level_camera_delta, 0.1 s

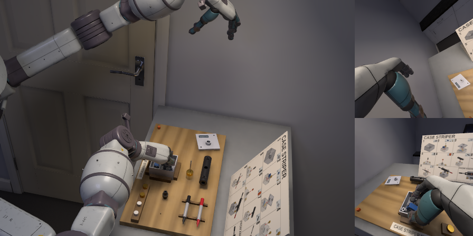R -4 1074 1094, 5 84 54, 99 4 -16, 28, tips 22 34 153, 33 82 155, 9 82 154. L 166 680 1332, -21 93 30, -97 -16 -21, 119, tips 21 14 152, 30 -130 154, 6 -130 154. Base. Camera 1157, 4 63 78, 100 -6 0

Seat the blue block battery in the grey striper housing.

R500500500500500500490t500506500i500494500m500495500 L500500500t500500500 B500500500
